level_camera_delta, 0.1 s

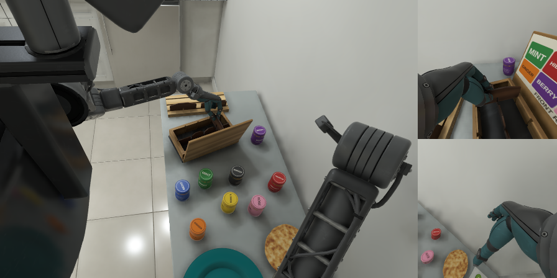R 337 459 274, 4 99 10, 92 -7 39, 96, tips 15 -12 123, 21 106 124, 4 106 125, -13 107 122. L 99 840 776, 26 91 -33, -84 4 -54, 0, tips 15 -39 124, 24 -52 126, 7 -53 125, -10 -43 56. Base. Camera 943, 7 79 61, 100 -8 0

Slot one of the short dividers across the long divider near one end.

R500500500 L499505501496500498500t503483493i497508496m499508496r500500500 B500500500
